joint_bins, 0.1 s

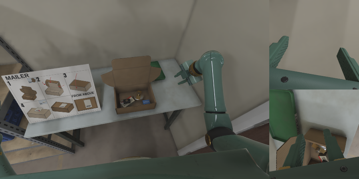R joints 22 12 6 98 67 -122 -69, 506 -293 198, 36 22 -90, -85 -31 -42, 34. L joints -8 3 41 117 -69 30 -45, 406 479 404, 88 15 45, -30 -55 78, 89. Torso joints 466. Base. Camera 103 -7 693, 58 -6 -81, -10 -100 0

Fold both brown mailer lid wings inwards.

146 123 125 111 133 112 147 79 131 133 117 125 125 109 150 206 128 128 128 128
